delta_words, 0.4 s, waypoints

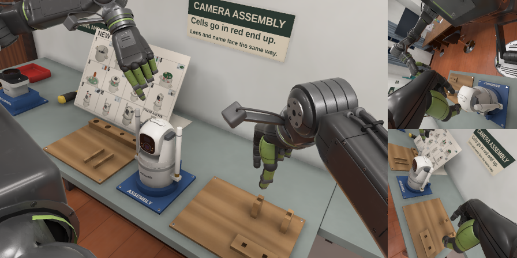R 150 371 432, 1 100 0, -3 0 100, 24, tips 15 20 125, 15 74 126, 6 44 74, -10 41 66, -21 39 59. L -102 336 654, 30 95 9, -29 0 96, 14, tips 15 -27 125, 15 -67 126, 6 -43 74, -10 -40 66, -21 -39 59. Base. Camera 608, 4 55 83, 100 -7 0

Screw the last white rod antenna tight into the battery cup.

R right 0 tipaway 0 open 1t500500500i500500500m500500500r500500500l500500500 L left 50 up 10 away 20 tipnear 6 ccw 30 tipleft 9 close 1t501499500i500500500m500500500r500500500l500500500 B500500500
